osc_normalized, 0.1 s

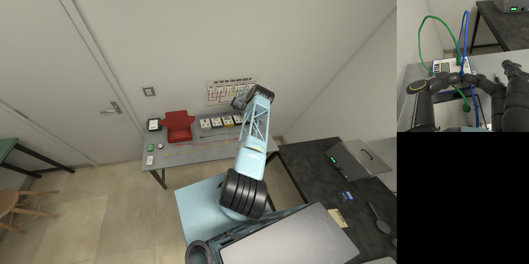R 668 -644 69, -30 -74 -61, -92 38 0, 3, tips 0 -17 159, 30 95 176, 0 10 161, -30 98 175. Camera 9 179 1026, 56 -20 -80, -34 -94 0

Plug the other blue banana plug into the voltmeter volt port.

[0.001, 0.001, -0.003, 0.016, -0.007, 0.000, 1.00, 0.000, 0.000, 0.000, 0.000, 0.000, 0.000, 0.000, 0.000, 0.000, 0.000, 0.000, 0.000]
